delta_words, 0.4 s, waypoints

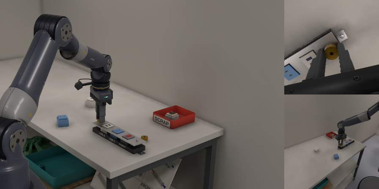R -142 716 1709, -1 100 0, -44 0 90, 25. Base. Camera 772, 1 34 94, 100 -3 0

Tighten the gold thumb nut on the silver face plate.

R right 0 cw 51 close 25 B500500500
